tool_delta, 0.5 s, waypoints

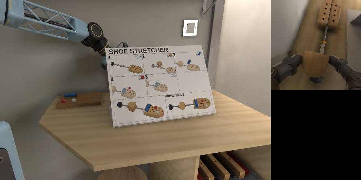R -31 216 860, 59 77 25, 37 1 -93, 53, tips 0 -40 176, 30 122 159, 0 36 182, -30 122 159. Base. Camera 318, 0 31 95, 100 1 0

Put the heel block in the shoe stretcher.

R525522537500500500485t500505499i500504496m500493499r500504496 B500500500
